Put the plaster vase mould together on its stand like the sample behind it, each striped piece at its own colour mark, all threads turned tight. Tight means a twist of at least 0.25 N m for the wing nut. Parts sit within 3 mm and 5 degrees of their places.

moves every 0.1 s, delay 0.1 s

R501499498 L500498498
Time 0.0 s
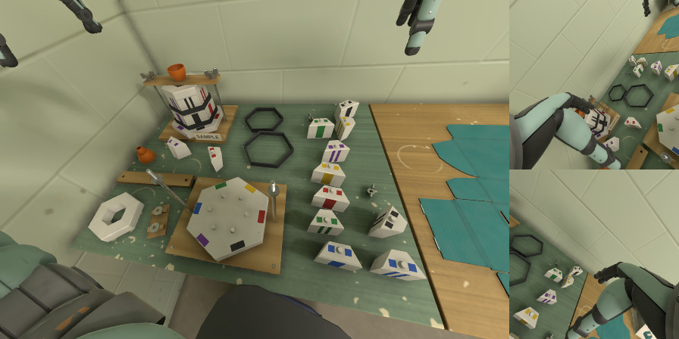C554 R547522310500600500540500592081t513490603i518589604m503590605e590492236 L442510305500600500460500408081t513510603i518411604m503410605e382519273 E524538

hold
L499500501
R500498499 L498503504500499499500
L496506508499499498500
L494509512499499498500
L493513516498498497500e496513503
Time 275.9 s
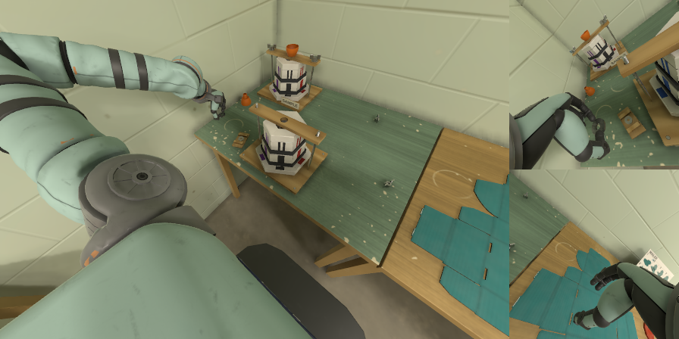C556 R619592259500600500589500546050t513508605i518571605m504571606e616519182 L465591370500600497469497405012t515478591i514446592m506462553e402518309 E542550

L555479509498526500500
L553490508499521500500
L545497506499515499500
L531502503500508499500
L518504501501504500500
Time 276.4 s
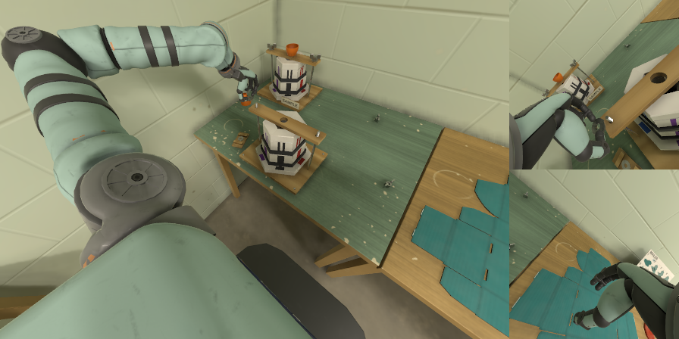C556 R619592259500600500589500546050t513508605i518571605m504571606e616519181 L491583373498600494435494424012t515478591i514446592m506462553e411525322 E542550

L508503499
L503501499
L500500499500500499500
Lt498494497
hold
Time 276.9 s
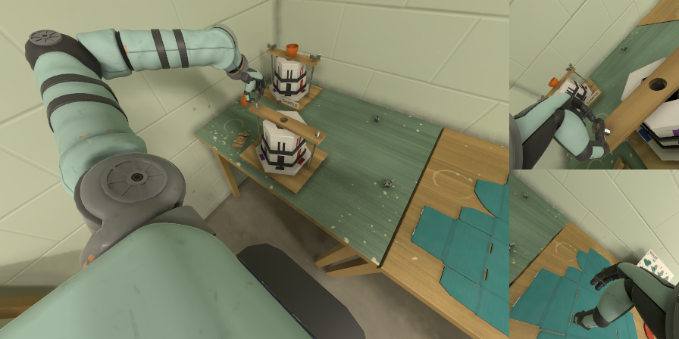C556 R619592259500600500589500546050t513508605i518571605m504571606e616519181 L495585374498600494433495426012t515478591i514446592m506462553e415527326 E542550

L500498499
hold
L499498499
L498499499
L499501499
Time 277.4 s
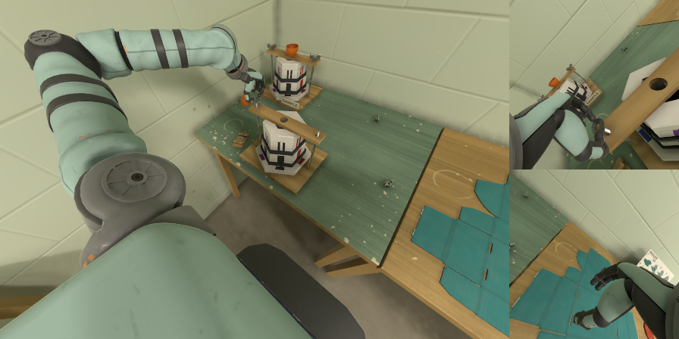C556 R619592259500600500589500546050t513508605i518571605m504571606e616519181 L495585374498600494433495426012t514478591i514446592m506462553e415527326 E542550

L500501499
L500501499
L499501499
L499500498
L500499498
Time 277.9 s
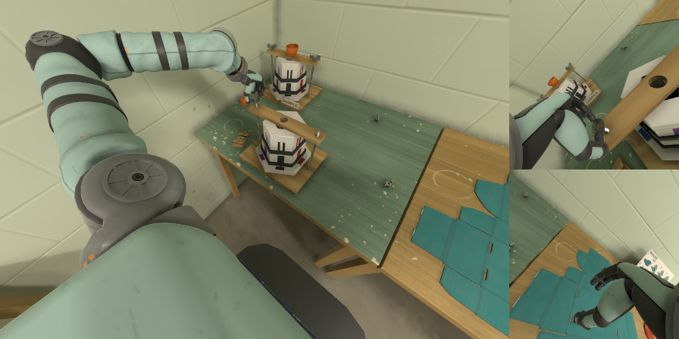C556 R619592259500600500589500546050t513508605i518571605m504571606e616519181 L495587374499600494433495426012t514478591i514446592m506462553e415528326 E542550

L500499499
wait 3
L500499499
L500501499
hold
L500500498
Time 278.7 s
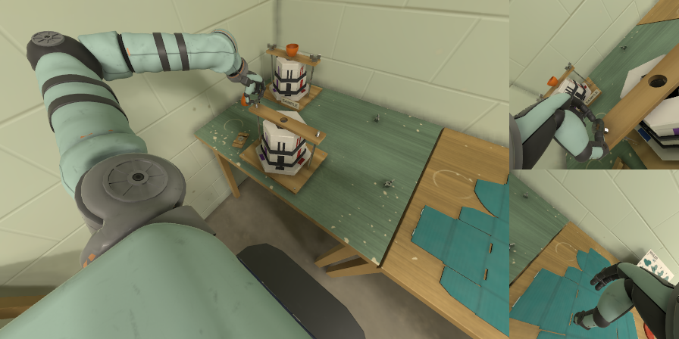C556 R619592259500600500589500546050t513508605i518571605m504571606e616519181 L495588374498600494433495426012t513478591i514446592m506462553e415528326 E542550

L500500499
hold
hold
L499499499
L499499498
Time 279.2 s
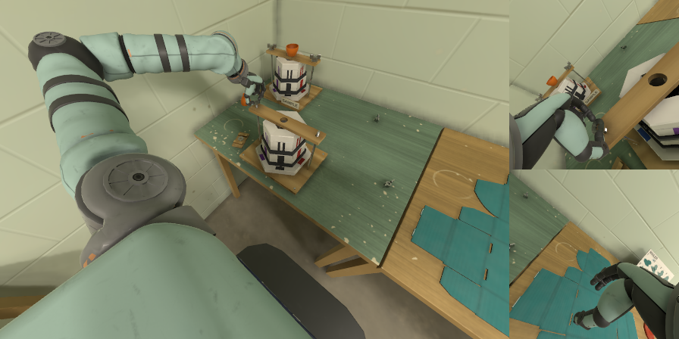C556 R619592259500600500589500546050t513508605i518571605m504571606e616519181 L495588374498600494433495426012t513478591i514446592m506462553e415528326 E542550

hold
L500498498
L501498498
hold
L500499500
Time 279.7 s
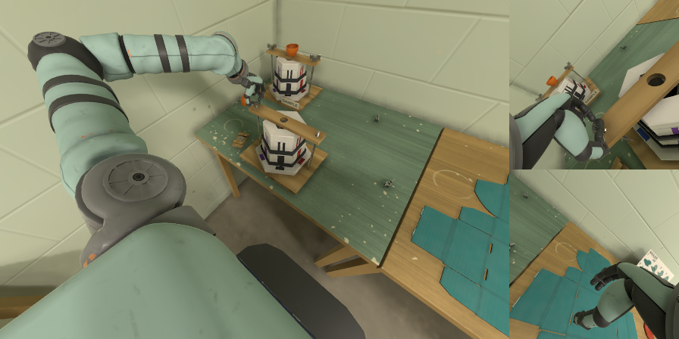C556 R619592259500600500589500546050t513508605i518571605m504571606e616519181 L495588374498600494433495426012t513478591i514446592m506462553e415528326 E542550

hold
hold
hold
L499500498t500497499i501505498
L499502498t501500500i500501500
L500503499t500501500i500499500
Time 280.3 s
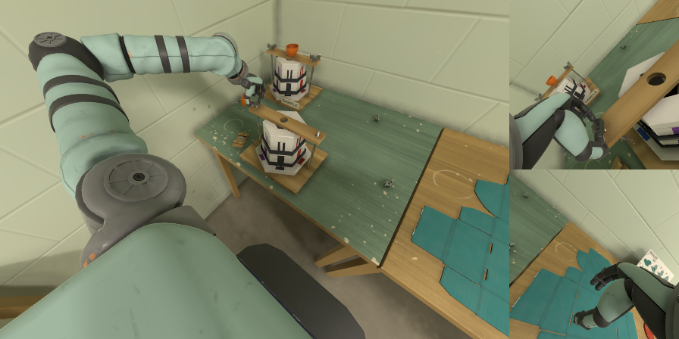C556 R619592259500600500589500546050t513508605i518571605m504571606e616519181 L495589374498600494433495426012t513478591i514446592m506462553e415528326 E542550

L500503499t500502500i500498500
Lt499504500i499494500m500501502
Lt499509500i499490499m500501505
Lt499507499i499491499
L500496499t500504499m499500505
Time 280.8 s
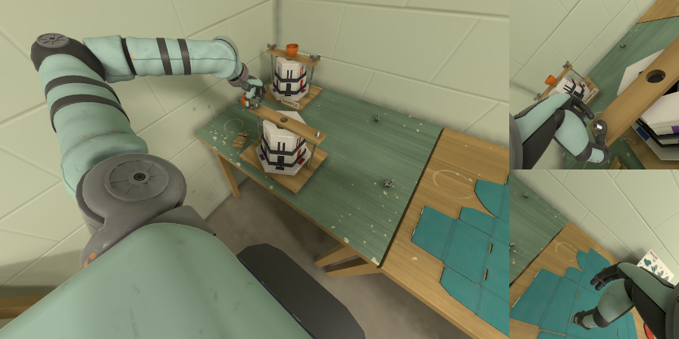C556 R619592259500600500589500546050t513508605i518571605m504571606e616519181 L495591374498600494433495426022t513485591i514438592m506463556e415529326 E542550

L500488499m499500505
L500482499
L500486499
Lm500500501
hold
